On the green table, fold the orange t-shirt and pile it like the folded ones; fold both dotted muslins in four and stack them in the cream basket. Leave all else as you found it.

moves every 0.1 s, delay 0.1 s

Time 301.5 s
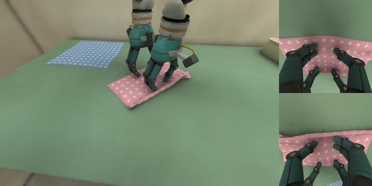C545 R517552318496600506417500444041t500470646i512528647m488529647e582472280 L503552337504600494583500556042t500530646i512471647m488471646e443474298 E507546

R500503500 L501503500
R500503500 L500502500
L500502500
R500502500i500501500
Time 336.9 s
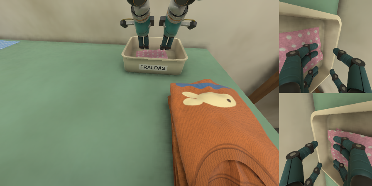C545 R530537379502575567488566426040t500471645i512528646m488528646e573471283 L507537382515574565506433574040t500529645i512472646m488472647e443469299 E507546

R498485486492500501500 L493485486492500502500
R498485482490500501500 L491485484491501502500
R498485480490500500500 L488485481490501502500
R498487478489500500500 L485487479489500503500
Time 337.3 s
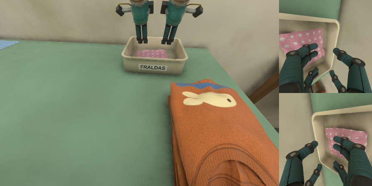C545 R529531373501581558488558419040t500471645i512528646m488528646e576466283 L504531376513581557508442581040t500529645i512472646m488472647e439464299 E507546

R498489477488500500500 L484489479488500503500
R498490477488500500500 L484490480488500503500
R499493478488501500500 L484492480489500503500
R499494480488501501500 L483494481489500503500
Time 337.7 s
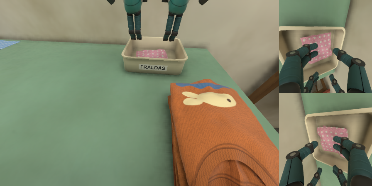C545 R528526362501590544488544411040t500471645i512528646m488528646e578461282 L497526366510590543510456589040t500529645i512472646m488472647e432459299 E507546

R499495482488500501500 L482496484488500503500
R500497483489500500500 L482497486488500502500
R499498484489500500500 L481498487489500502500
R499498485489500500500 L480499487489500503500
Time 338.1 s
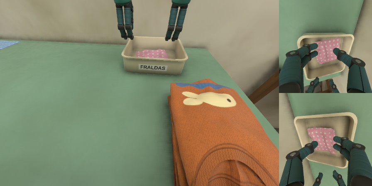C545 R528524354501596528488528405040t500471645i512528646m488528646e578459282 L490524359507596527512472595040t500529645i512472646m488472647e427456299 E507546

R500498485488500500500 L478499487489500503500
R500499486488500500500 L477499488489500503500
R500499488490500500500 L478499491490499502500
R500500490492500500500 L481499493491500502500
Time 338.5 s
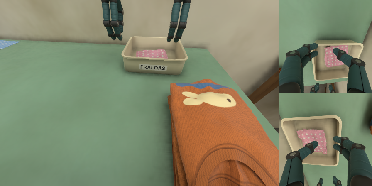C545 R528523346500600509488509401040t500471645i512528646m488528646e575459283 L479523352502600509513491599040t500529645i512472646m488472647e422456298 E507546

R500500492493500500500 L486500495493500502500
R500500495495500500500 L490500496496500501500
L495500498498500501500
hold
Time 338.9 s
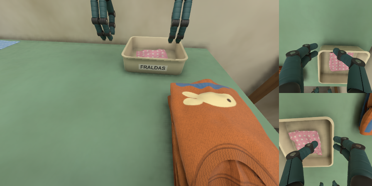C545 R528523343500600500488500401040t500471645i512528646m488528646e574459283 L474523349501600501512499599040t500529645i512472646m488472647e421456297 E507546

R501500500 L501500500
hold
hold
hold
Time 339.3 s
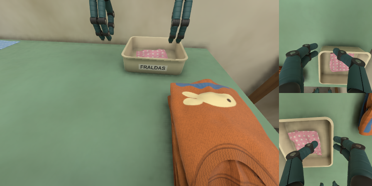C545 R528523343500600500488500401040t500471645i512528646m488528646e574459283 L473523349500600500513500599040t500529645i512472646m488472647e421456297 E507546

R500500500 B500502500
B500504500
B500505500
B500507500
B500508500
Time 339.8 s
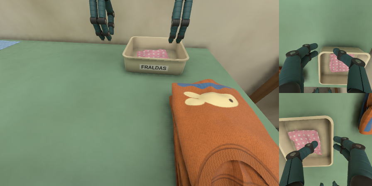C545 R528523343500600500488500401040t500471645i512528646m488528646e573459284 L473523349500600500513500599040t500529645i512472646m488472647e420456297 E507546

B499510500
B499511500
B500512500
B500514500
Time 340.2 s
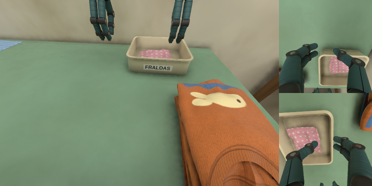C545 R528523343500600500488500401040t500471645i512528646m488528646e573459284 L473523349500600500513500599040t500529645i512472646m488472647e420456297 E507546

B500515500
B500517500
B499518500
B499519500
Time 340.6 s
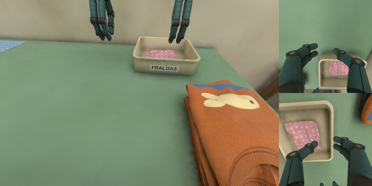C545 R528523343500600500488500401040t500471645i512528646m488528646e574459283 L473523349500600500513500599040t500529645i512472646m488472647e421456297 E507546

B499520500
B500522500
B500524500
B499525500
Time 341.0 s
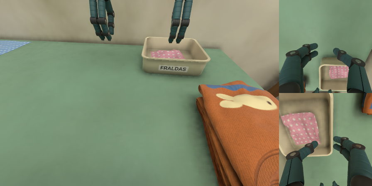C545 R528523343500600500488500401040t500471645i512528646m488528646e574459284 L473523349500600500513500599040t500529645i512472646m488472647e421456297 E507546

B499525500
B499526500
B499528500
B499529500
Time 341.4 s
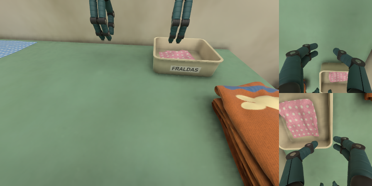C545 R528523343500600500488500401040t500471645i512528646m488528646e572459284 L473523349500600500513500599040t500529645i512472646m488472647e419456297 E507546

B500530500
B500531500
B499532500
B499533500
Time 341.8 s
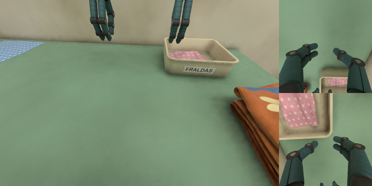C545 R528523343500600500488500401040t500471645i512528646m488528646e572459284 L473523349500600500513500599040t500529645i512472646m488472647e419456297 E507546

B499534500
B499535500
B499535500
B499536500
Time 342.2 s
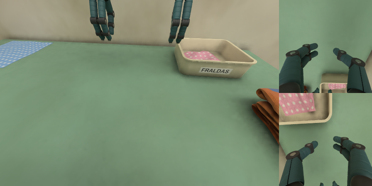C545 R528523343500600500488500401040t500471645i512528646m488528646e572459284 L473523349500600500513500599040t500529645i512472646m488472647e419456297 E507546

B499537500
B499537500
B499538500
B499539500
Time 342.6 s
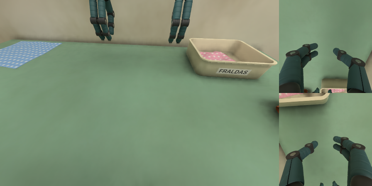C545 R528523343500600500488500401040t500471645i512528646m488528646e574459283 L473523349500600500513500599040t500529645i512472646m488472647e421456297 E507546

B499539500
B499539500
B499540500
B499540500
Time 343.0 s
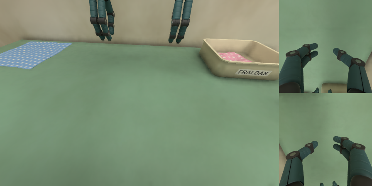C545 R528523343500600500488500401040t500471645i512528646m488528646e574459283 L473523349500600500513500599040t500529645i512472646m488472647e421456297 E507546

B499540500
B499541500
B499541500
B499541500
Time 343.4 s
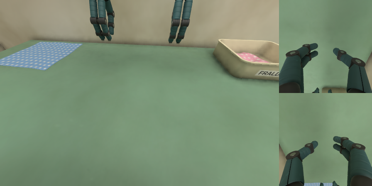C545 R528523343500600500488500401040t500471645i512528646m488528646e574459283 L473523349500600500513500599040t500529645i512472646m488472647e421456297 E507546

B499541500
B499541500
B499541500
B499541500
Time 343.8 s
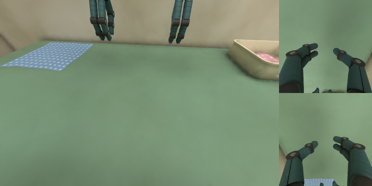C545 R528523343500600500488500401040t500471645i512528646m488528646e574459283 L473523349500600500513500599040t500529645i512472646m488472647e421456297 E507546

B499541500
B499541500
B499540500
B499540500
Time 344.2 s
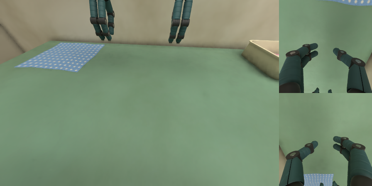C545 R528523343500600500488500401040t500471645i512528646m488528646e574459283 L473523349500600500513500599040t500529645i512472646m488472647e421456297 E507546

B499540500
B499539500
B499538500
B499538500
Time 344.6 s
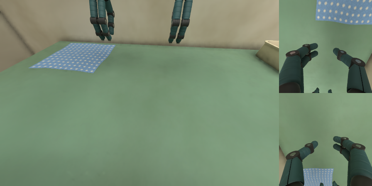C545 R528523343500600500488500401040t500471645i512528646m488528646e574459283 L473523349500600500513500599040t500529645i512472646m488472647e421456297 E507546

B499538500
B499537500
B499536500
B499535500
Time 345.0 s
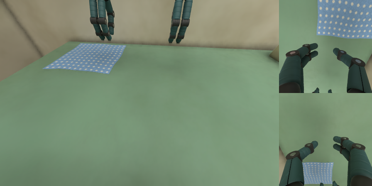C545 R528523343500600500488500401040t500471645i512528646m488528646e572459284 L473523349500600500513500599040t500529645i512472646m488472647e419456297 E507546

B499535500
B499534500
B499533500
B499532500
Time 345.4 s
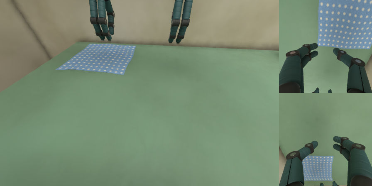C545 R528523343500600500488500401040t500471645i512528646m488528646e574459283 L473523349500600500513500599040t500529645i512472646m488472647e421456297 E507546

B499532500
B499530500
B499529500
B499528500
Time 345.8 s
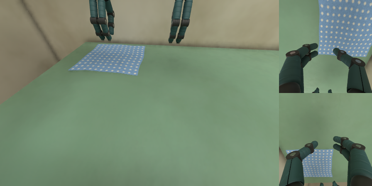C545 R528523343500600500488500401040t500471645i512528646m488528646e574459283 L473523349500600500513500599040t500529645i512472646m488472647e421456297 E507546

B499527499
B500526500
B500525500
B499524500
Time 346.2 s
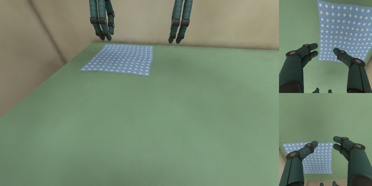C545 R528523343500600500488500401040t500471645i512528646m488528646e572459284 L473523349500600500513500599040t500529645i512472646m488472647e420456298 E507546

B499522500
B499521500
B500520500
B500518500
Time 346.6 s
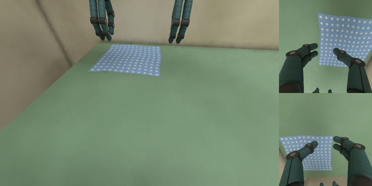C545 R528523343500600500488500401040t500471645i512528646m488528646e573459284 L473523349500600500513500599040t500529645i512472646m488472647e420456298 E507546

B500517500
B499516500
B499514500
B500512500
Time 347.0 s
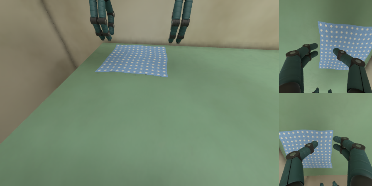C545 R528523343500600500488500401040t500471645i512528646m488528646e573459283 L473523349500600500513500599040t500529645i512472646m488472647e420456297 E507546

B500511500
B500510500
B500509500
B500507500
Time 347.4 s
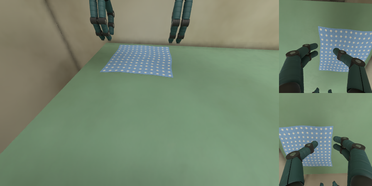C545 R528523343500600500488500401040t500471645i512528646m488528646e573459284 L473523349500600500513500599040t500529645i512472646m488472647e420456297 E507546

B500506500
B500504500
B500502500
hold
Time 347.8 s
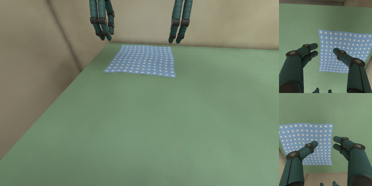C545 R528523343500600500488500401040t500471645i512528646m488528646e574459283 L473523349500600500513500599040t500529645i512472646m488472647e421456297 E507546

hold
R500506501 L501506501
R499513501 L501513501
R498522502 L502522502
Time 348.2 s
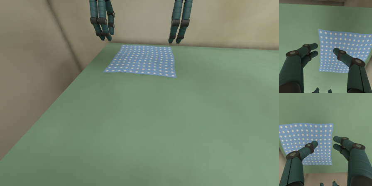C545 R528525343500600500488500401040t500471645i512528646m488528646e573461284 L474525350500600500513500599040t500529645i512472646m488472647e422457298 E507546

R498527503500501500500 L503527503
R498529503 L504529503
R498527503 L503527503
R499525502 L503524503
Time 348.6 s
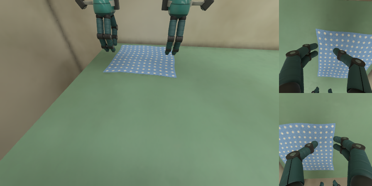C545 R527536344500600500487500401040t500471645i512528646m488528646e570467284 L475536351500600500513500599040t500529645i512472646m488472647e425464298 E507546

R499522502 L502522502500501500500
R499520502 L502520501
R499518501 L501518501
R500516500 L500516500
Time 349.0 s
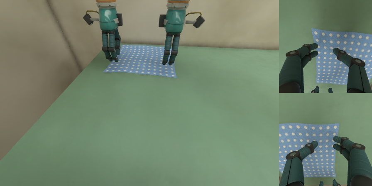C545 R526546345500600500487500401040t500471645i512528646m488528646e567473284 L476546352500600500513500599040t500529645i512472646m488472647e428469298 E507546

R500513500 L500513500
R500511500 L500512500
R500511500 L500511500
R500509500 L500509500
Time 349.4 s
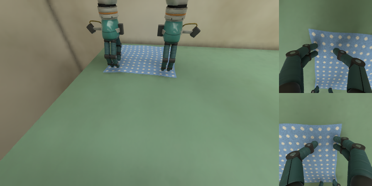C545 R527551345500600500487500401040t500471645i512528646m488528646e565476283 L476552352500600500513500599040t500529645i512472646m488472647e429472298 E507546

R500507500 L500507501
R500505500 L500505500
R500503500
L500502500
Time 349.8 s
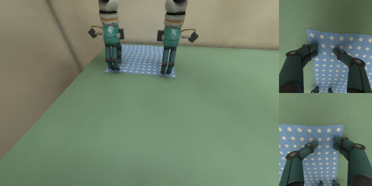C545 R527554345500600500487500401040t500471645i512528646m488528646e564477283 L476554352500600500513500599040t500529645i512472646m488472647e430473298 E507546

L500502500
Rm500500501
Ri500500501
Li500500501
R499501498m500500501 L500502497
R499502495 L499502494
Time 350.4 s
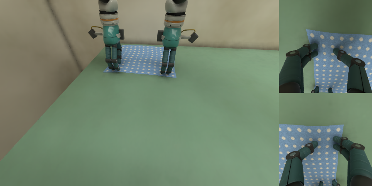C545 R526554345500600500487500401039t500471645i512527647m488527646e565477283 L476554352500600500513500599039t500529645i512473646m488473646e429473298 E507546

R499502491 L499502491t500500501i500498501
R499502488m500502501 L498502488m500498501
R499502485m500503501 L497502485i500496501
R498502484i500503500 L497502484t500499500
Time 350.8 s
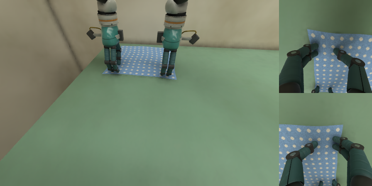C545 R526554341500600500487500401038t500471645i512526647m488526646e568476283 L475554348500600500513500599040t500530646i512474647m488473647e426473298 E507546

R498502483m500504501 L497502483
R498502483 L497502483
R498502483m500505501 L497502483i500497501
R499502484 L497502483
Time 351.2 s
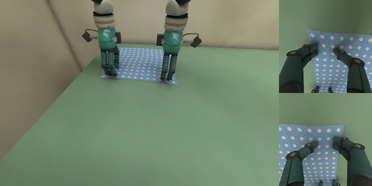C545 R525554334500600500487500401039t500471645i512528646m488526646e574476282 L474554341500600500513500599040t500529646i512473647m488473647e421471297 E507546

R499502484m500505501 L497502483m500498501
R499502483m500505501 L497502484i500496500
R498502483 L497502484t500499499
R498502483i500501501 L497502483m500497500
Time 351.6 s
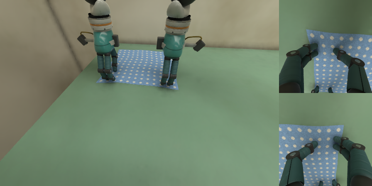C545 R524554327500600500487500401040t500471645i512528646m488527646e579475281 L473554334500600500513500599040t500529646i512472647m488473647e416470295 E507546

R498502483 L497502483
R498502484 L497502484t500501500
R498503484 L497502484i500499501
R498503483 L497502484
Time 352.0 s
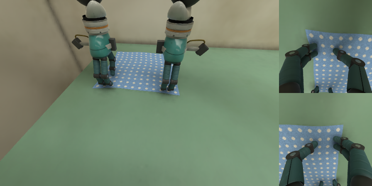C545 R523554320500600500487500401040t500471645i512528647m488529647e582474280 L472554327500600500513500599040t500529645i512471646m488472646e412469294 E507546

R499503484i500502500 L498502484i500500501
R499503485 L498502485
R499503488 L498502489
R499503492 L498502493
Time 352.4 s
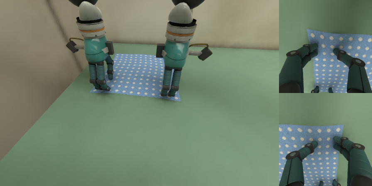C545 R522554314500600500487500401040t500471645i512528647m488529647e585474279 L472554321500600500513500599040t500529645i512473647m488471646e408469293 E507546

R500502496 L499502496
Rm500503501 L499502498i500497501m500499501
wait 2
R501501499m500502500 L499500499
R501499499 L499498499
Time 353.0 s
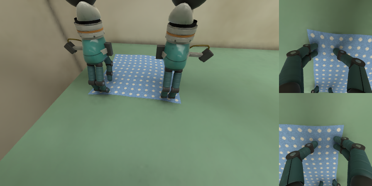C545 R522554313500600500487500401041t500471645i512529647m488529647e585474279 L471554320500600500513500599040t500529645i512472647m488472647e408469293 E507546

R500495500 L500495500i500497500
R500492501i500499500m500500501 L500492502i500500499m500501500
R501491502m500498500 L500491503i500501499m500501499
R501491503 L500491503
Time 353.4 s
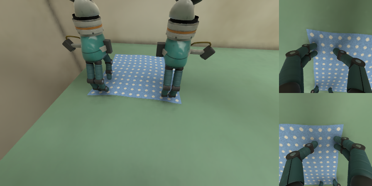C545 R522552313500600500487500401042t500471645i512529647m488530647e586473279 L471552320500600500513500599042t500529645i512470647m488471647e407467293 E507546

R501493504 L500493504i500501500
R501495505 L500496505
R503498508 L500498508
R504500512 L501499512e505497502
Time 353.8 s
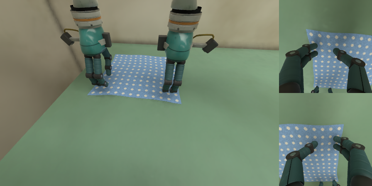C545 R523549315501600500487500401040t500471645i512528647m488528647e586471279 L471549322500600500513500599040t500529645i512471646m488472646e407466293 E507546

R506501516 L500501518
R509501520500501501500 L500501523
R510501524 L500501525
R510501525 L500500527
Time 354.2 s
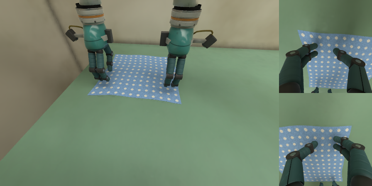C545 R525549321500600500486500401040t500471645i512528647m488528647e585472279 L471549329500600500513500599040t500529645i512472647m488472646e411466294 E507546

R510500524 L500500526
R509500522 L499501524
R507500518 L500501519501501500500
R505501513 L500501514
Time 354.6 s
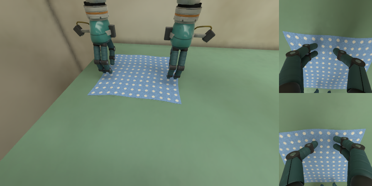C545 R530549333500600500486500401040t500471645i512528647m488528647e581472281 L471549341500600500514500599040t500529645i512472647m488472646e417468296 E507546

R503501508 L500501509
R501502505 L500502506
R501504504 L500504503500500500500
R501506503 L500506502
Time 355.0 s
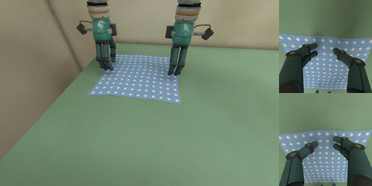C545 R531549336500600500486500401040t500471645i512528647m488528647e579473281 L471549345500600500514500599040t500529645i512472647m488472646e419469296 E507546

R501508502 L500508502
R500508502 L500508502
R500508501 L500508502
R500507500 L500507501
